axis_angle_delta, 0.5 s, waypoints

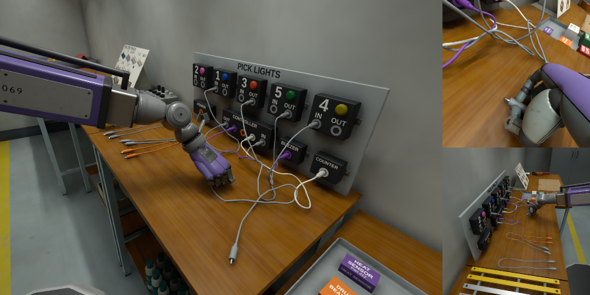R 608 -240 -3, 30 13 -94, 18 -98 -8, 0, tips 18 38 104, 19 57 102, 7 32 70, -8 28 63, -17 31 56. Base. Camera 232 -633 390, 61 65 -46, 75 -66 6

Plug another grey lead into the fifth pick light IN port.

position: -0.1 0.0 0.0; rotation: 0.79 -0.12 -0.61 0.1; thumb: 0.1 1.3 -0.9; index: 0.2 -1.0 -0.7; middle: 0.0 0.0 0.0; ring: 0.0 0.0 -0.1; little: 0.0 0.0 0.1
base: 0.0 0.0 0.0
